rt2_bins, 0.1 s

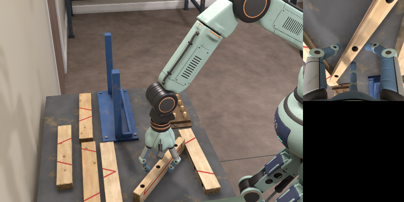R 500 180 42, 0 0 -100, 85 -52 0, 63, tips 0 -40 147, 34 20 146, -34 20 147. Base. Camera 548 1065 876, -2 -83 -56, -100 2 1

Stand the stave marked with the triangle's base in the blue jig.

0 128 128 128 128 128 129 182 128 130 128 127 127 128 129 127 128 128 128 128
